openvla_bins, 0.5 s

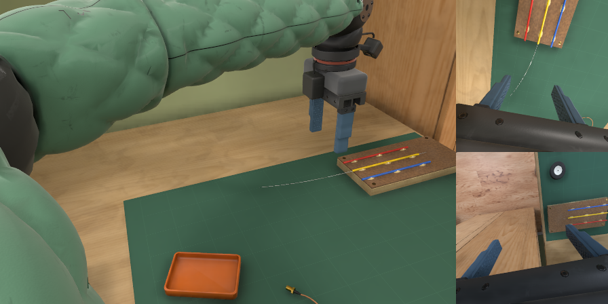R 504 -184 600, 6 85 51, -92 25 -30, 110. L 171 -30 623, 6 85 52, 31 48 -82, 70. Camera 1202, -6 -85 -52

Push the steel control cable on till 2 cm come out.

128 128 128 128 128 128 255 122 125 124 128 128 128 163
